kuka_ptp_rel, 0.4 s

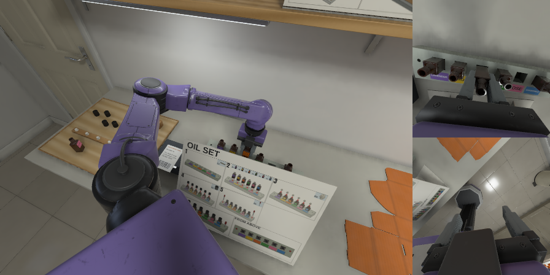R joints 163 76 57 130 1 -140 109, 310 -280 1242, 0 0 -100, 0 -100 0, 94. L joints 83 64 84 104 -67 -95 -82, 488 301 947, -1 0 -100, 47 -88 0, 29. Torso joints 826. Base. Head 53 50. Camera 97 62 1537, 39 51 -77, 80 -60 0

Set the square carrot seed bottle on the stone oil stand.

L: PTP_REL {A1 -0.91, A2 -0.48, A3 -0.57, A4 -0.66, A5 -1.36, A6 1.66, A7 -0.69}
L: GRIP(20.1)
